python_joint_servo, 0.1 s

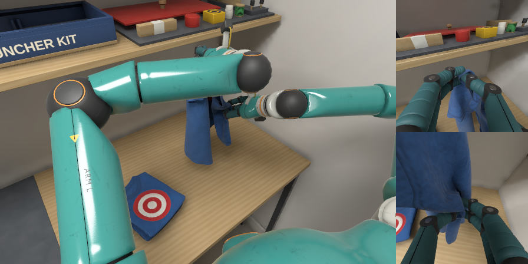R joints 109 78 -77 128 -129 55 -30, 563 -121 297, 79 32 -53, 47 -87 17, 0, tips 0 -8 146, 12 2 147, -12 0 146. L joints 132 38 -72 103 -138 98 -8, 567 -36 487, 97 3 -23, 0 -99 -12, 0, tips 0 4 146, 12 -2 145, -12 -6 147. Torso joints 443. Base. Camera -14 177 738, 72 -25 -65, -30 -95 3
right.servo_j([1.897, 1.364, -1.338, 2.231, -2.257, 0.962, -0.527])
right.gripper.move(0.000)
right.move_thumb(0.000, -0.008, 0.146)
right.move_index(0.012, 0.002, 0.147)
right.move_middle(-0.012, 0.000, 0.146)
left.servo_j([2.308, 0.667, -1.263, 1.800, -2.407, 1.712, -0.132])
left.gripper.move(0.000)
left.move_thumb(0.000, 0.004, 0.146)
left.move_index(0.012, -0.002, 0.145)
left.move_middle(-0.012, -0.006, 0.147)
torso.move(0.443)
base.move(0.000, 0.000, 0.000)

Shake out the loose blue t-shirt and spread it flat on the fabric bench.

right.servo_j([1.925, 1.417, -1.360, 2.211, -2.276, 0.935, -0.648])
right.move_thumb(0.000, 0.023, 0.125)
right.move_index(0.012, -0.024, 0.131)
right.move_middle(-0.012, -0.024, 0.131)
left.servo_j([2.319, 0.681, -1.282, 1.820, -2.393, 1.694, -0.208])
left.move_thumb(0.000, -0.028, 0.123)
left.move_index(0.012, 0.019, 0.133)
left.move_middle(-0.012, 0.019, 0.133)
